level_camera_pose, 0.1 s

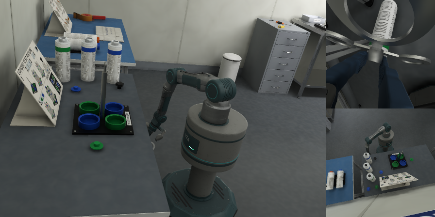R 37 1335 1897, -42 90 -8, 88 39 -26, 34. Base. Camera 1584, 7 48 88, 99 -15 0
R509834724458590492588539474034 B500500500

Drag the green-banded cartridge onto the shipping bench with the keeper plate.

R508830729455588487585538463024
